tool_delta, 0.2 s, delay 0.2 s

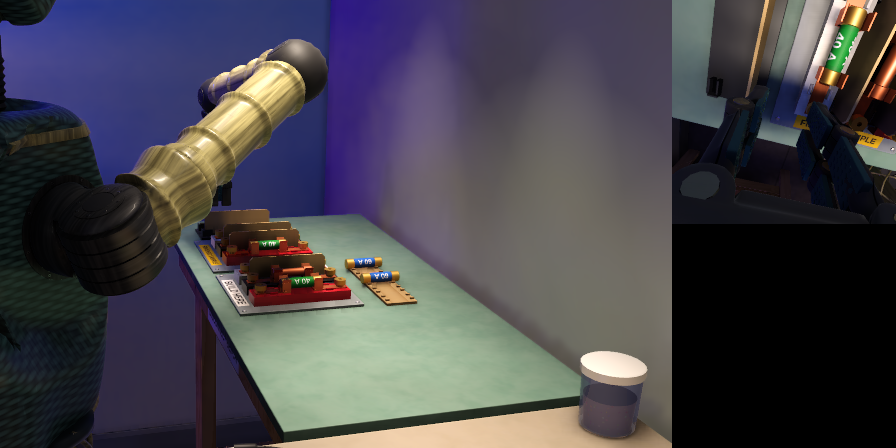R -257 508 2111, 0 100 -1, 31 -1 -95, 40. Base. Camera 621, 1 26 97, 100 -3 0

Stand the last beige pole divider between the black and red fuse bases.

R494457517501501500500 B500500500
